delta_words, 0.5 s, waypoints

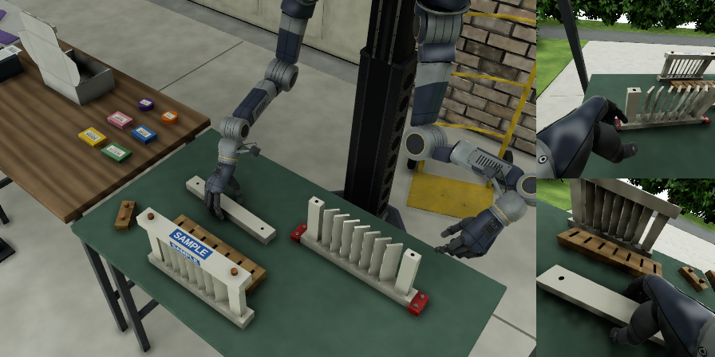R -136 1109 1031, 21 96 -20, -68 0 -73, 63, tips 15 8 124, 21 85 126, 4 86 125, -12 86 122, -27 88 109. L 410 979 787, -56 77 32, 50 0 87, 24, tips 15 -20 125, 15 -73 125, 6 -44 74, -10 -41 66, -21 -39 59. Base. Camera 1109, -1 69 72, 100 2 0

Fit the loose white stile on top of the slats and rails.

R near 1 close 24t500512500i500488500m500488500r500488500l500487500 L right 0 close 1t500499500i500500500m500500500r500500500l499500499 B500500500
